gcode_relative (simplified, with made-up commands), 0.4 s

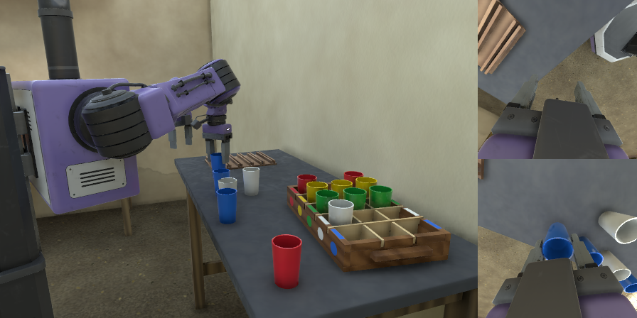R 531 112 102, 0 0 -100, 26 -97 0, 54. L 512 334 128, 0 0 -100, -96 -26 0, 74. Base. Camera -138 -830 384, 61 75 -24, 77 -63 -3

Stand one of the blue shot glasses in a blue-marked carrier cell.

T1 G91 G1 X-1.8 Y-67.5 Z55.4 A0.0 B0.0 C0.0 S51.5
